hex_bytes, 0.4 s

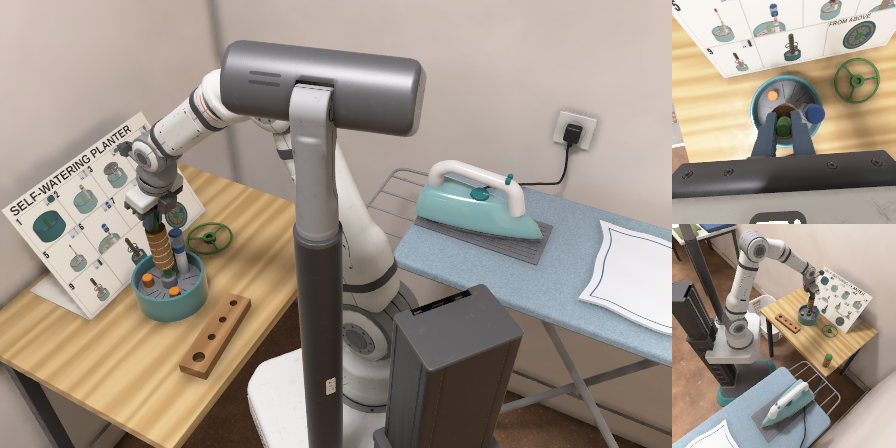R -386 878 984, -27 94 19, 56 0 83, 15. Base. Camera 1107, -1 67 74, 100 1 0

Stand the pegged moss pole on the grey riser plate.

79A7FB905800800800FFC800800800
